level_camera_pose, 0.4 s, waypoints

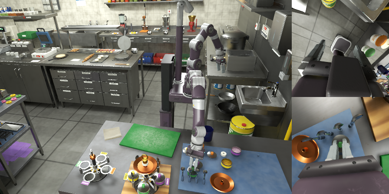R 227 964 837, -15 94 -31, -91 0 42, 16. L 695 807 1874, 15 98 -15, 9 -16 -98, 94. Base. Camera 1041, -2 50 87, 100 5 0
R557741459485594469409500542016 L674702719515598485509484402094 B500500500

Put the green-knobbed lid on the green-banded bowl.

R557742459485594468409500542068 L674702719516598485509484402094
